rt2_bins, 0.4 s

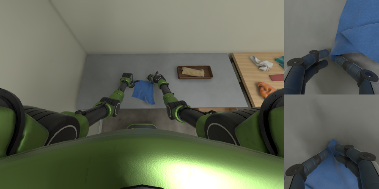R 616 -94 835, 29 1 -96, -53 -83 -17, 12, tips 0 -15 145, 12 14 147, -12 14 147. L 613 108 835, 61 1 -79, -77 -19 -61, 13, tips 0 16 145, 12 -14 147, -12 -14 146. Base. Head 0 69. Camera 91 0 1802, 36 0 -93, 0 -100 0

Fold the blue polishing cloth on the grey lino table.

0 130 127 129 128 128 128 195 128 127 128 128 129 128 128 129 128 130 129 129 128 128 128 194 128 129 128 128 128 128 128 127 128 128 128 128 128 128
